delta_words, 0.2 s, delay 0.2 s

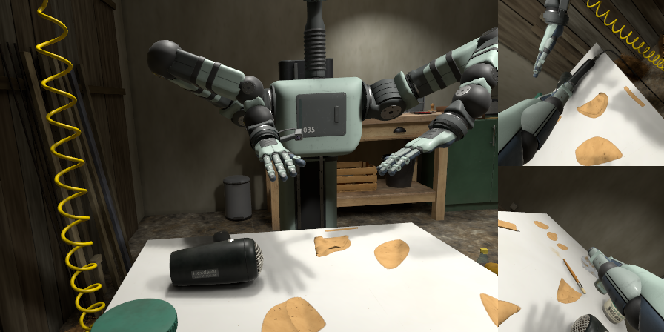R 64 177 665, 17 93 -34, 1 -34 -94, 25, tips 46 87 62, 23 120 82, 4 129 86, -15 122 82. L 339 186 719, -16 99 -5, 95 16 27, 25, tips 46 -87 63, 23 -121 81, 4 -128 85, -15 -121 82. Camera 1064, -1 19 98, 100 5 0

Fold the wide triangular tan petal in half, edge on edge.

R left 2 up 2 near 1 tipaway 0t501500500i500500500m500500500r500499500 L right 2 up 2 tipaway 0 close 1t500500500i500500500m500500500r500500500
